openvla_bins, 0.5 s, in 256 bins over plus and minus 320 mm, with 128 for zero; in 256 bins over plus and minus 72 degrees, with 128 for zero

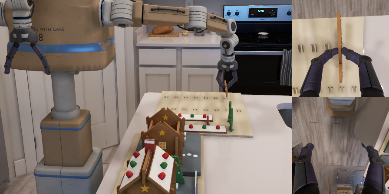R -405 -91 1342, 2 95 31, 99 2 -13, 126, tips 0 -74 146, 0 74 147. L 387 -55 1885, 6 81 58, 99 2 -14, 2, tips 0 9 146, 0 -10 146. Base. Camera 604, -2 -95 -30

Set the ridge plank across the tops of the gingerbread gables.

128 128 128 128 128 128 255 128 128 128 128 128 128 124 121 119 128 136 131 0 128 128 128 128 128 128 128 128 128
